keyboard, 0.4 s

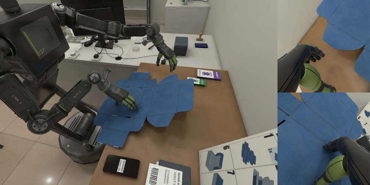R -104 591 488, 17 98 -5, 94 -18 -29, 96, tips 15 -14 122, 21 101 126, 4 106 125, -12 107 122, -28 104 102. L 132 504 697, -1 100 -1, -78 0 62, 83, tips 14 2 125, 21 -96 126, 4 -96 126, -12 -96 122, -27 -94 107. Base. Camera 609, -4 72 69, 100 6 0

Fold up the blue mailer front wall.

R> a4 r5 w1 k3 l11 L> d24 r27 s26 x1
